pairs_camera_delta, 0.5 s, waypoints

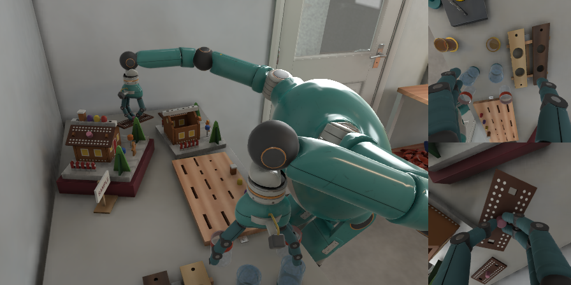R -337 -111 1305, -3 88 47, -95 -17 26, 6, tips 0 -11 145, 12 12 146, -12 11 146. L 75 205 558, -4 86 51, -100 1 -10, 126, tips 0 75 145, 12 -74 147, -12 -74 147. Base. Camera 652, 3 -86 -51

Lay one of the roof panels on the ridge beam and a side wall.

R: position x=+118 y=-55 z=-1 rotation rx=-15.3 ry=+19.8 rz=-3.8 grip=-6 thumb thumb_x=+0 thumb_y=+14 thumb_z=-7 index index_x=+0 index_y=-10 index_z=-5 middle middle_x=+0 middle_y=-12 middle_z=-5 | L: position x=+0 y=+0 z=+0 | base forward=+0 left=+0 turn_left=+0.0
